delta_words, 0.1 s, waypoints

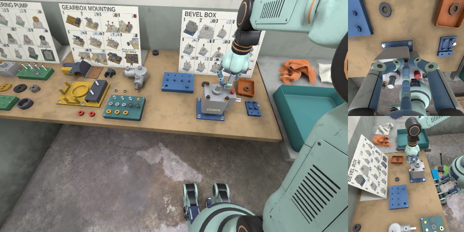R 217 416 422, 0 100 0, 77 0 -64, 10, tips 0 -13 147, 11 7 147, -11 7 147. Camera 560, 0 85 53, 100 0 0

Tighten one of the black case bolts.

R up 1 ccw 29 open 4t500498500i502500500m499502500
